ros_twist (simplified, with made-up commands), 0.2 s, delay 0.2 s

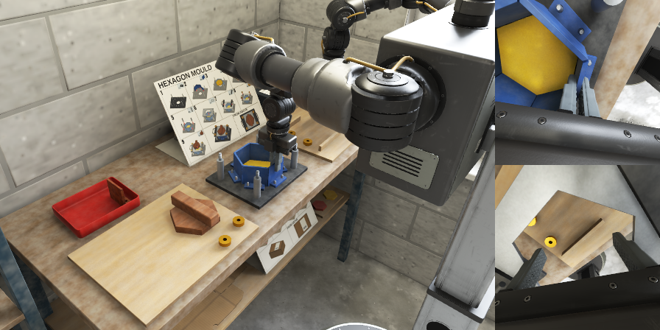R 531 -385 176, 0 0 -100, -45 -89 0, 100. L 479 -25 71, 0 0 -100, -100 -6 0, 6. Camera -144 808 786, 55 -62 -57, -74 -67 1

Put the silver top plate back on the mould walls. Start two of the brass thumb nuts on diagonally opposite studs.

right_twist: {linear: {x: 0.002, y: 0.027, z: 0.002}, angular: {x: 0.00, y: 0.00, z: 0.00}}
right_gripper: {position: 0.110}
left_twist: {linear: {x: 0.001, y: 0.000, z: -0.005}, angular: {x: 0.01, y: 0.02, z: 0.00}}
left_gripper: {position: 0.032}
